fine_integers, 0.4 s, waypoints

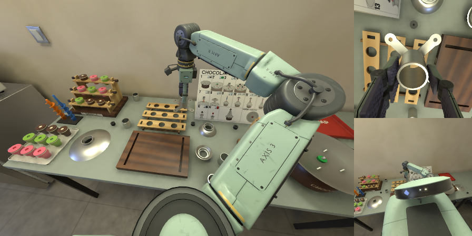R 717 36 215, 0 1 -100, -99 -15 -1, 43. Base. Camera 237 10 549, 70 9 -71, 12 -99 0
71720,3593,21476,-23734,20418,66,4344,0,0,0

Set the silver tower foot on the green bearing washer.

69003,-10409,25104,-23321,20815,136,3543,-9,-18,-1
